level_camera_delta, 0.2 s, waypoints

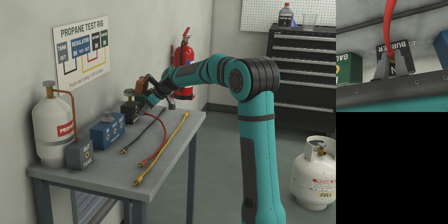R -107 596 1523, -60 77 21, -33 0 -95, 13. Camera 1499, 1 36 93, 100 -1 0

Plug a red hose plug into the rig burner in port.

R488500505500499500487
